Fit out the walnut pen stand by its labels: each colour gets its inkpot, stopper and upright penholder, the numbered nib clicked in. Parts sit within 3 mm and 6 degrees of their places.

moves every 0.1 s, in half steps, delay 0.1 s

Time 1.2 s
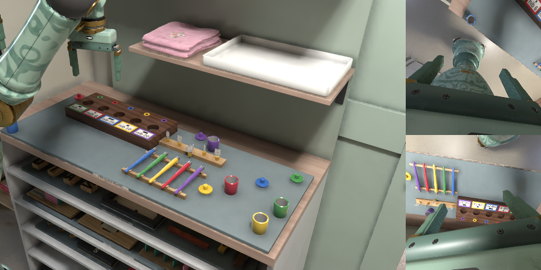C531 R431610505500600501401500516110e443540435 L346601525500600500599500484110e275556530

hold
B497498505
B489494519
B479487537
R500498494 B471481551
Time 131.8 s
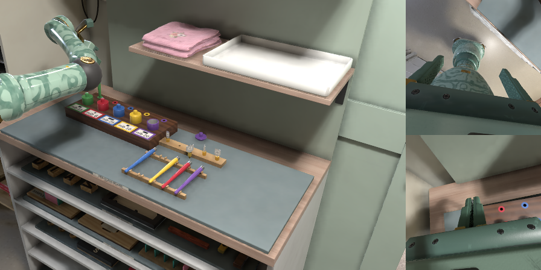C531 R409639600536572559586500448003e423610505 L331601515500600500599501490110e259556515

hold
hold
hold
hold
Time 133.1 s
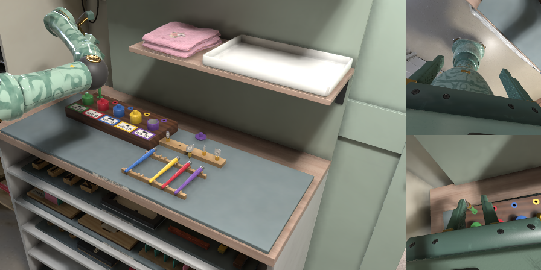C531 R415632589535572560586500450030e434608497 L331601515500600500599500490110e259556515

R546520415496498501500
R548524409496496501500
R551528404495496503500
R553530402
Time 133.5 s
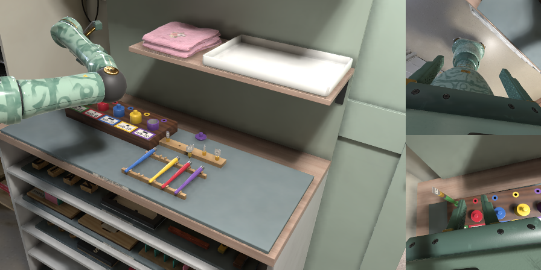C531 R425636570533574559588500452030e449609481 L331601515500600500599500490110e259556515

R553532402495498503500
R555534403491498504500
R557534403488498507500
R559536404485500509500
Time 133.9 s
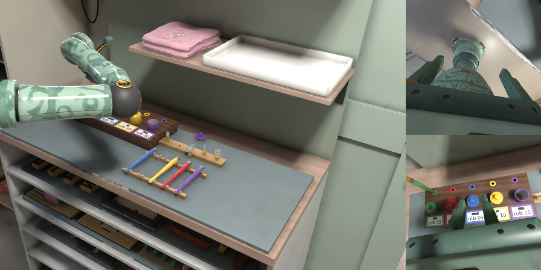C531 R437643550530577556588500453030e459607459 L331601515500600500599500490110e259556515

R561536404483500508500
R561538406481500510500
R563538406479500511500
R563538406476502513500
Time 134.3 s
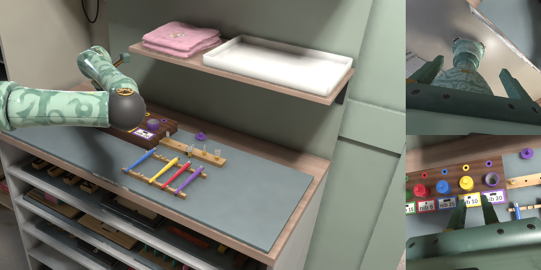C531 R450651530524586546588500453030e462601438 L331601515500600500599500490110e259556515

R565538407474502514500
R566540409471502515500
R566540409469502515500e493484455
R566538411469502517500e494492467
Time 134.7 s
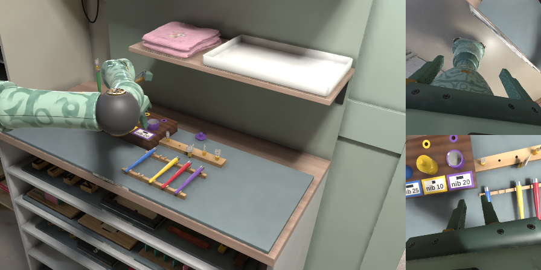C531 R462658513516594530588501452030e460595425 L331601515500600500599500490110e259556515

R565538413469504517500e495494478
R563538415469504515500e497496487
R560538418471502515500
R554536425474502514500
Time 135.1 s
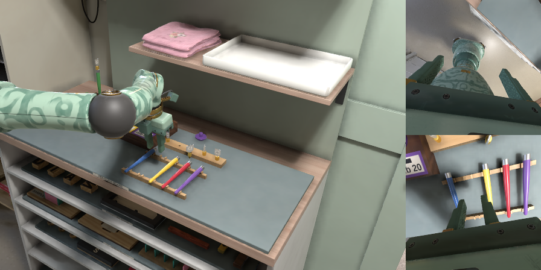C531 R477667493503600507586501450030e460594421 L331601515500600500599500490110e259556515

R548534434476502513500
R534528453483502508500
R520522470488502505500
R510510486
